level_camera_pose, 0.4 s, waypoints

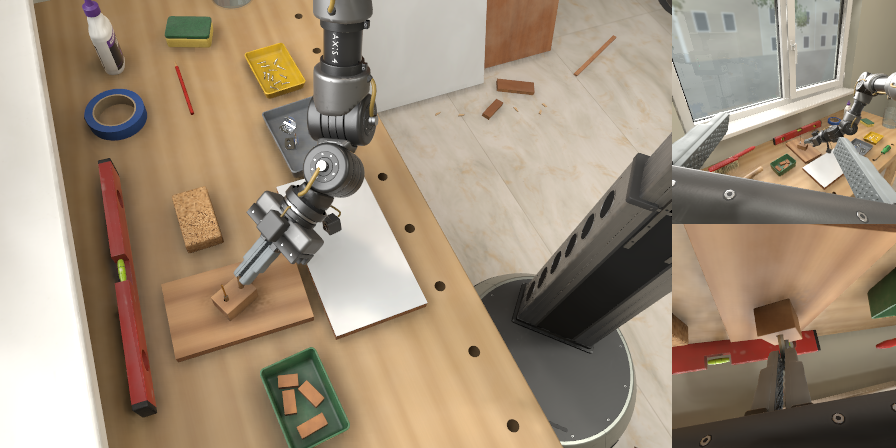R -112 749 345, -63 57 -53, 64 0 -77, 5. L 507 257 77, -97 7 22, 24 27 93, 110. Camera 1710, 3 86 50, 100 -3 0
R472687336437557447564500423005 L627564269403507522524527593110

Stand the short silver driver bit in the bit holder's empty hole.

R472689336437557447564500423000
